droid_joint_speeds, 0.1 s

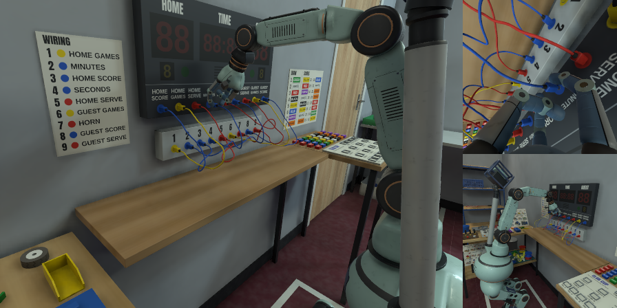R joints -6 4 81 -5 55 8, 565 39 1132, 49 -1 -87, 87 -1 49, 38, tips 0 28 103, 23 13 146, -23 13 147. Torso joints 154. Base. Camera -92 719 1262, 62 -72 -32, -74 -67 5

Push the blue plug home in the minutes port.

[0.00, 0.00, 0.00, 0.00, 0.00, 0.00, 0.78, 0.000, 0.000, 0.000, -0.077, -0.033, 0.017, 0.068, -0.040, 0.010, 0.000, 0.000, 0.000, 0.00]
